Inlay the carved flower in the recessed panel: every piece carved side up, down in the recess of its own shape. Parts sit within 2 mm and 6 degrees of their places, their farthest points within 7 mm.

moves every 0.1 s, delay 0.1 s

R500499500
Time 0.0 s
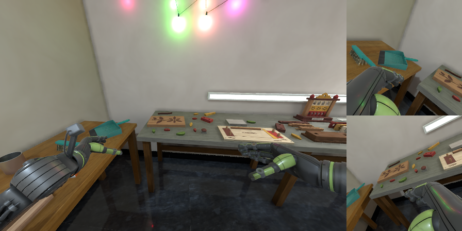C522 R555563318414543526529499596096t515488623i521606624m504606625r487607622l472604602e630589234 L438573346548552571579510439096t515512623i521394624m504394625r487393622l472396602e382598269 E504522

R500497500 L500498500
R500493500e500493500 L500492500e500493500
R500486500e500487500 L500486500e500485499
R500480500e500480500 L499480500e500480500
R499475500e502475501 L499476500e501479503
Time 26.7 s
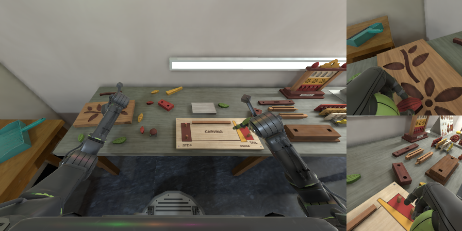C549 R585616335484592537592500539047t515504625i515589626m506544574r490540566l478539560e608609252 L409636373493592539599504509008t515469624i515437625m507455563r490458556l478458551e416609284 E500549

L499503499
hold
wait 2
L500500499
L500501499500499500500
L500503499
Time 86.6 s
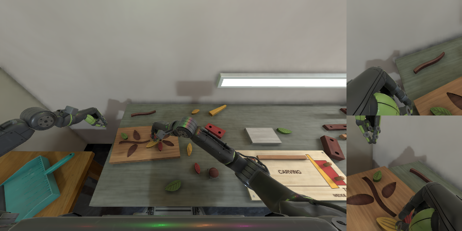C549 R477629325462591484443490581000t515538624i516556626m507543574r490540566l479539560e573617280 L415618337541591501502500400000t514461624i517449625m506456568r490458560l479460555e368569242 E500549

R539492504499506499500 L519505529501500500500t500513500i498484500m500500505l500502503
R548495504499507499500 L522505535t500509501i499489500m500500502r500501503l500500502
R552495503499508499500 L524506538m500500502l500500501
R553494504499508499500 L526506539501500501500r500500502l500499501
R552495504499507499500e539485483 L526506539l500500501
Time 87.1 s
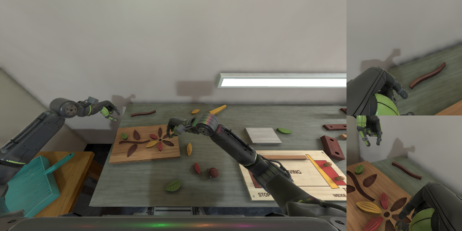C549 R498624327461591488453492588000t515538624i516556626m507543574r490540566l479539560e589614275 L426621354541591501501500400015t514474624i515433626m507456573r490460565l479461558e379589259 E500549

R552495504499508499500e539482482 L525507539t501499500
R552495503499508499500e536481479 L524509538502500500500
R553494504499507499500 L521514533
R553494504498508499500 L516519526
R552495504498508499500 L509520515
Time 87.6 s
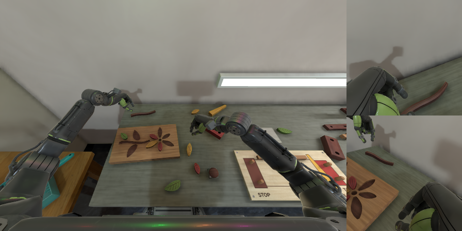C549 R527622330461592492466494594000t515538624i516556626m506543574r490540566l479539560e609604263 L439627375540591502500502400014t515473625i515432626m507456574r490460566l479461559e395597279 E500549

R551495504499508499500 L504518506
R552495504499508499500 L501511501
R552495504499508499500
R552495504499508499500
R551495504498507499500
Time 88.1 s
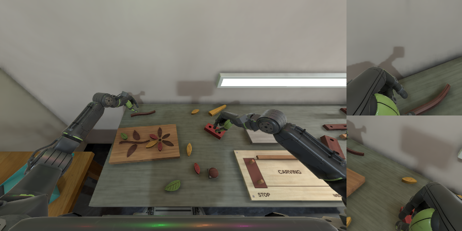C549 R556619333461592495481497598000t515538624i516556626m506543574r490540566l479539560e624589250 L442635380540591502500502400014t515473625i515432626m507456574r490460566l479461559e400599282 E500549

R548495504498507499500
R544495504499507499500
R535496502499506499500
R524497501499504499500
R512498501
